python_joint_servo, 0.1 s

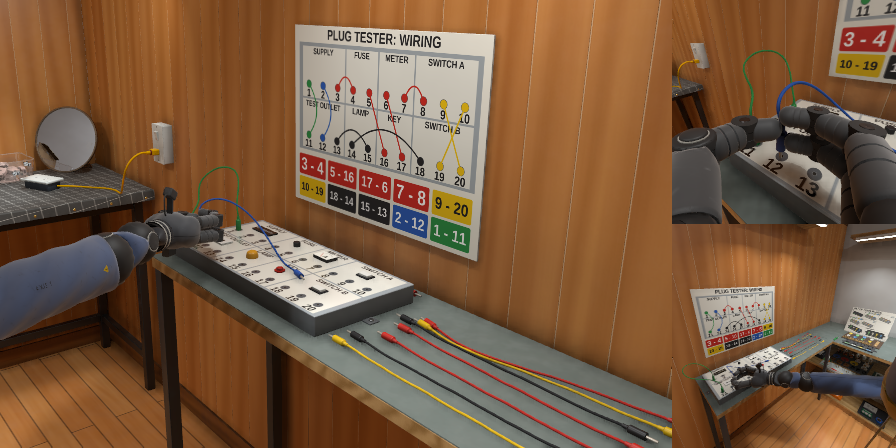R joints 5 11 -45 94 -1 -6 105, 703 231 105, 70 70 -12, 70 -71 -7, 0, tips 0 -14 159, 15 4 160, -15 11 160. Torso joints 929. Base. Camera 244 -1148 546, 47 83 -30, 87 -49 1
arm.servo_j([0.087, 0.191, -0.788, 1.633, -0.020, -0.105, 1.838])
arm.gripper.move(0.000)
arm.move_thumb(0.000, -0.014, 0.159)
arm.move_index(0.015, 0.004, 0.160)
arm.move_middle(-0.015, 0.011, 0.160)
torso.move(0.929)
base.move(0.000, 0.000, 0.000)

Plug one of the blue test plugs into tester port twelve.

arm.servo_j([0.108, 0.182, -0.801, 1.612, -0.012, -0.110, 1.846])
arm.move_thumb(0.000, -0.007, 0.155)
arm.move_index(0.015, 0.000, 0.158)
arm.move_middle(-0.015, 0.006, 0.158)
